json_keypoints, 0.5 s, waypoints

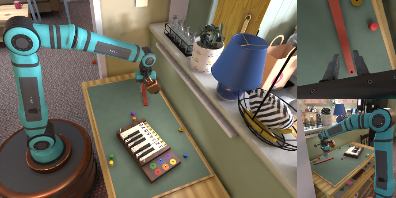R 536 391 61, 0 0 -100, 91 42 0, 32. Camera 805 -502 863, -19 70 -68, 95 31 5
{"arm": {"points": [535.9, 390.9, 181.5, 511.9, 380.0, 61.5, 559.2, 401.9, 61.4]}}

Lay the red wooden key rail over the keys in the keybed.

{"arm": {"points": [534.4, 389.8, 145.1, 510.4, 379.0, 25.1, 557.7, 400.8, 25.0]}}
